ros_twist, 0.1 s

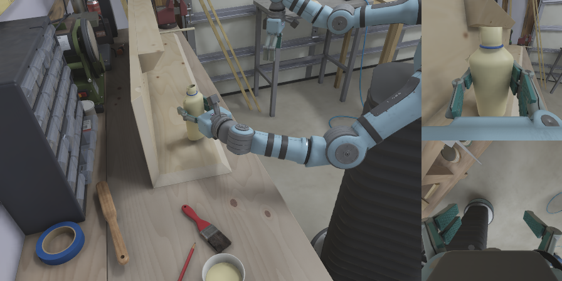R 554 -212 1126, 0 0 -100, 0 -100 0, 120. L 657 281 1146, 86 -50 -7, -50 -87 3, 65. Camera 239 951 1635, 38 -69 -62, -90 -44 -6

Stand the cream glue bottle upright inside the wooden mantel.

right_twist: {linear: {x: 0.000, y: 0.000, z: 0.000}, angular: {x: 0.00, y: 0.00, z: 0.00}}
right_gripper: {position: 0.120}
left_twist: {linear: {x: 0.010, y: -0.016, z: -0.049}, angular: {x: 0.09, y: -0.06, z: 0.06}}
left_gripper: {position: 0.062}
